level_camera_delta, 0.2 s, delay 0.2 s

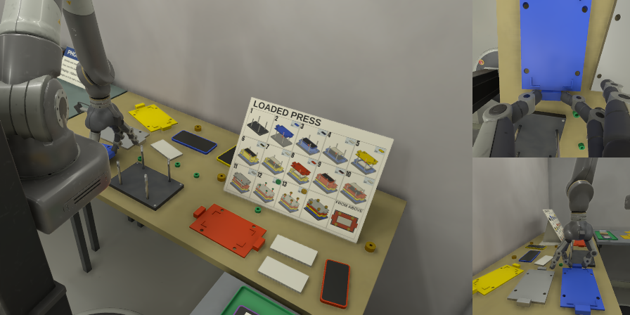R -366 743 1025, 0 100 0, 43 0 90, 33, tips 0 -30 175, 30 100 175, 0 27 178, -30 100 175. Base. Camera 794, 4 58 81, 100 -7 0

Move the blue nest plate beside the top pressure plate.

R478484535500496500485t500519494i500500500m500471489r500500500 B500500500
